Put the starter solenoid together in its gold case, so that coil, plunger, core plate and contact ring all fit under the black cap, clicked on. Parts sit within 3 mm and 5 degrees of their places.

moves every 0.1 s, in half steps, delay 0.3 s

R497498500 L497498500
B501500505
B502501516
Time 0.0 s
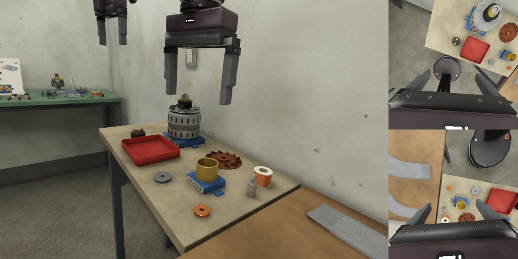C517 R503511338500600500423500563110e446423291 L434485425500600500578500437110e349404415

L496500501 B504503532
B505504546
B507505557
B508506565
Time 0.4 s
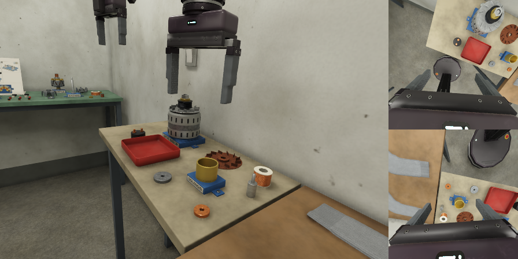C517 R503511344500600500421500561110e447423293 L432485427499600500580501439110e348405415

B508506568
B508506567
B507505562
R496498495 B506504554
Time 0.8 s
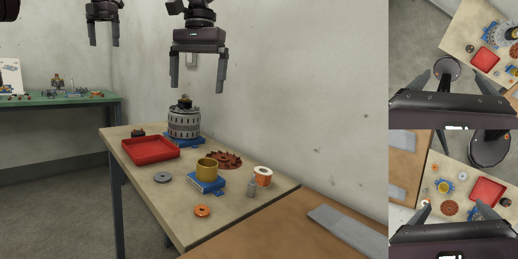C517 R502511377500600500411500545110e456423314 L417485446499600500589500455110e337404418

B505503543
B504503529
B502501513
hold
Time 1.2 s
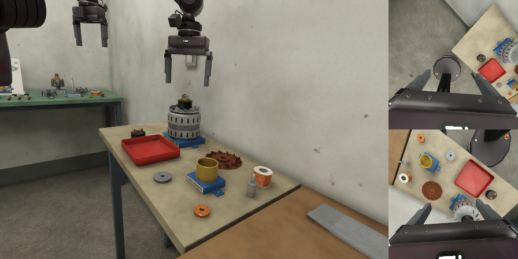C517 R495511407500600500404500528110e462423339 L399485460500600500596500472110e325404418

hold
hold
hold
hold
